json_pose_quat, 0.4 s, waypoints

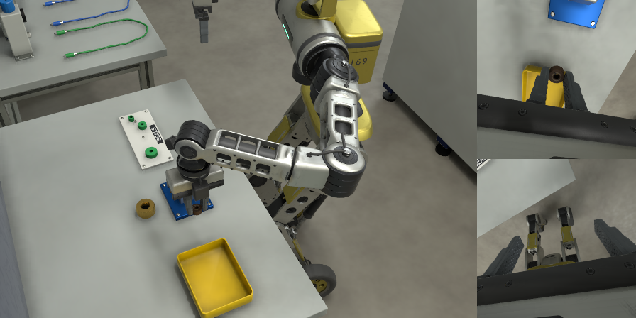R 323 -111 233, 0 0 -100, 0 -100 0, 110. L 403 422 124, 0 -1 -100, -97 -23 0, 23. Base. Camera 456 1141 1054, -13 -67 -73, -99 17 2
{"right": {"position": [0.323, -0.111, 0.233], "rotation": [0.001, -1.000, 0.000, 0.000], "gripper": 0.110}, "left": {"position": [0.403, 0.422, 0.124], "rotation": [0.002, 0.784, -0.621, 0.001], "gripper": 0.023}, "base": [0.000, 0.000, 0.000]}

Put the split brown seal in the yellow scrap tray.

{"right": {"position": [0.323, -0.112, 0.233]}, "left": {"position": [0.392, 0.504, 0.100], "rotation": [0.001, 0.784, -0.621, 0.000], "gripper": 0.014}}
